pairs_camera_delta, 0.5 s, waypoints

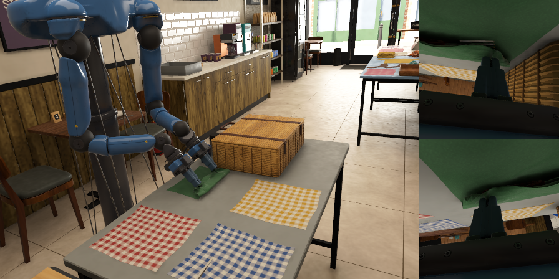R -54 178 1314, 65 76 -8, 50 -33 80, 2. L 15 122 1439, 65 76 -8, 49 -34 80, 2. Base. Camera 1451, -7 -94 -34

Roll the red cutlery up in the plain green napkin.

R: position x=+0 y=+0 z=+0 grip=-2 | L: position x=+0 y=+0 z=+0 grip=-2 | base forward=+0 left=+0 turn_left=+0.0
